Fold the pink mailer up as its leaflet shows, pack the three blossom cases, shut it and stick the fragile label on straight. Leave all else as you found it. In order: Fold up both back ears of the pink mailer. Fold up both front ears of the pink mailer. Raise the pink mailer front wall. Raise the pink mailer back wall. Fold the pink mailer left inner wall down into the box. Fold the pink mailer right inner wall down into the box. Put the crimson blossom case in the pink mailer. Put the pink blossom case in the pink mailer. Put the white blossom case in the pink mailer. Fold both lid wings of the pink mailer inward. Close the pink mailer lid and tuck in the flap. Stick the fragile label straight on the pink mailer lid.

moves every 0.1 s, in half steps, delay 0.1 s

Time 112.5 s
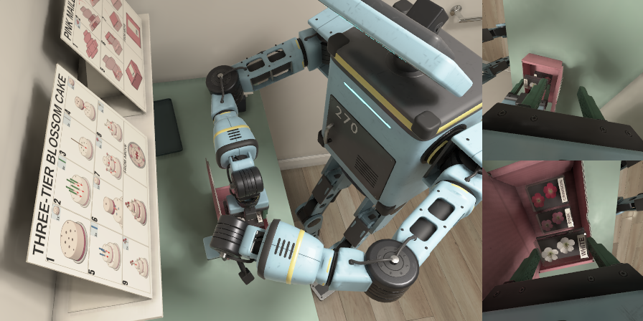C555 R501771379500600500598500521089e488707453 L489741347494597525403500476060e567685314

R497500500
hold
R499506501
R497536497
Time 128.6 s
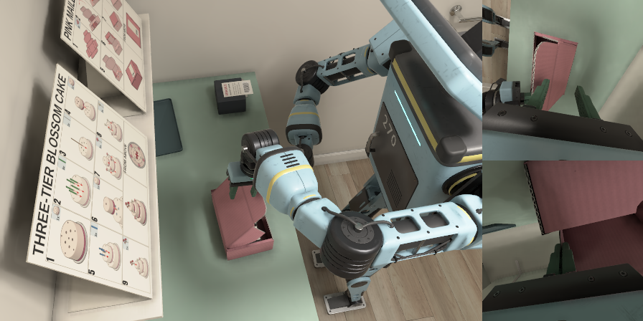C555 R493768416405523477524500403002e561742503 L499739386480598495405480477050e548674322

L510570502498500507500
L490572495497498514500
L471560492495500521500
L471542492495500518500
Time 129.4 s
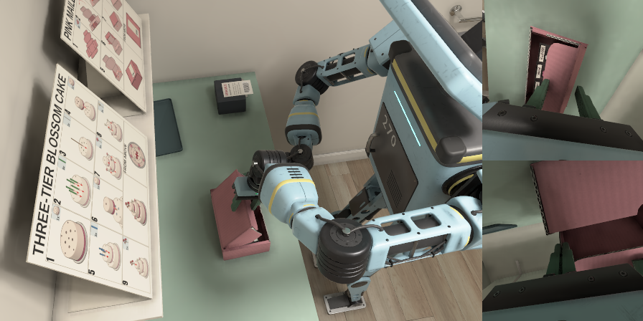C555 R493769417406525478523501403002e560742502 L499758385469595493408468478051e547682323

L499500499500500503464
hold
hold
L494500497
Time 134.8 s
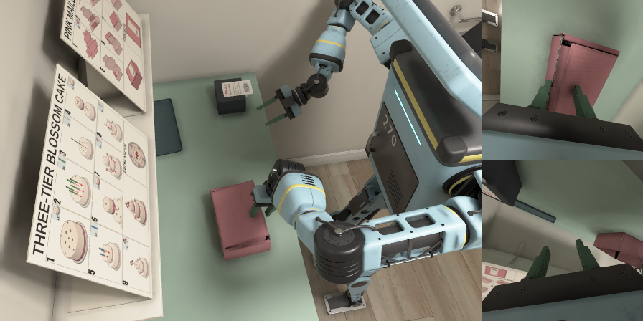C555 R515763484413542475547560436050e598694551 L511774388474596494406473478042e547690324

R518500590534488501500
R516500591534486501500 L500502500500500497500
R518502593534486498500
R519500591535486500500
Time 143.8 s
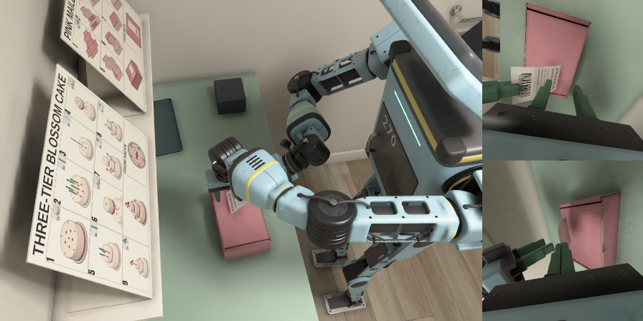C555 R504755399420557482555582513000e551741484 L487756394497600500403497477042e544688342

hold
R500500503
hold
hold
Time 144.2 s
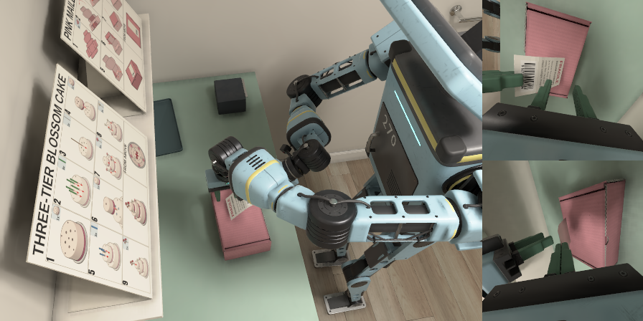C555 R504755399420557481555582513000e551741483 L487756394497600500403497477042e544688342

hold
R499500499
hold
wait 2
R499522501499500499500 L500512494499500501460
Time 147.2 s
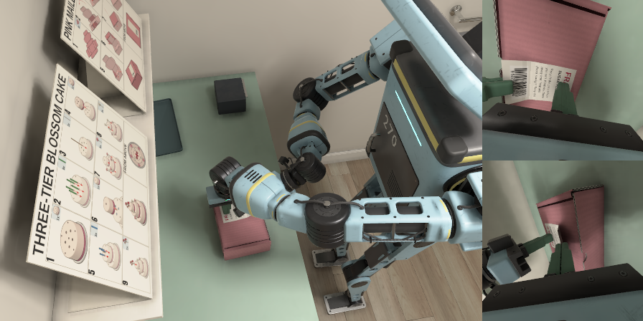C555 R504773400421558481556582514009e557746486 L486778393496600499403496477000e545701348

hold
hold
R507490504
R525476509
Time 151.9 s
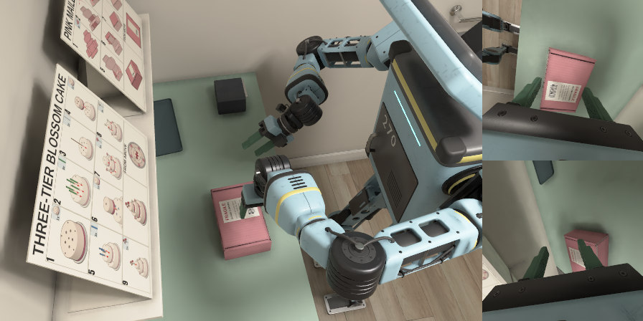C555 R503750434423562481560579514064e560729518 L509752377484599497404484477080e550678314

L503490486499500501500
hold
hold
hold
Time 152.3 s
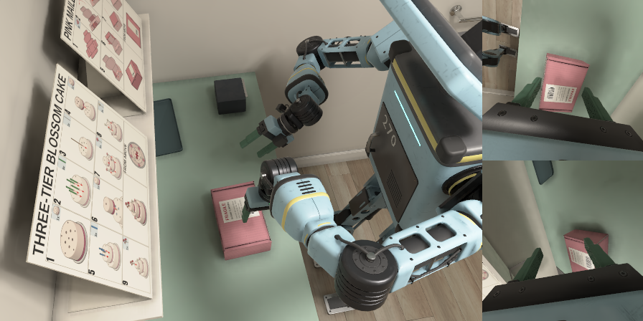C555 R503750434424562481560579514080e560729518 L510749374482598496404482478080e553675309

hold
R501502499
R503502497
hold
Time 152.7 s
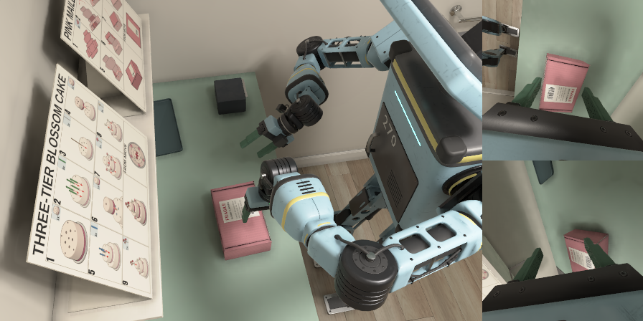C555 R504750434424562481560579514080e560729518 L510749374482598496404482478080e553675309

hold
hold
hold
hold
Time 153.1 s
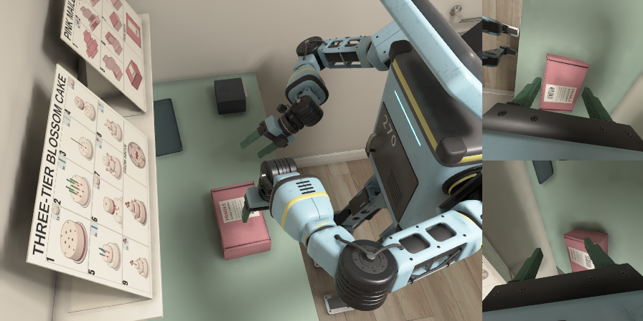C555 R504750433424562481560579514080e560730518 L510749374482598496404482478080e553675309

hold
hold
hold
hold
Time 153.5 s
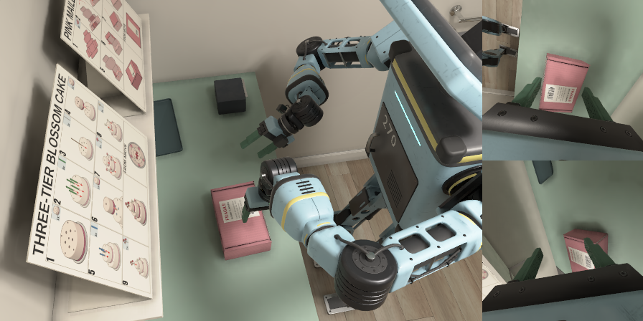C555 R504750433424562481560579514080e560730518 L510749374482598496404482478080e553675309

done
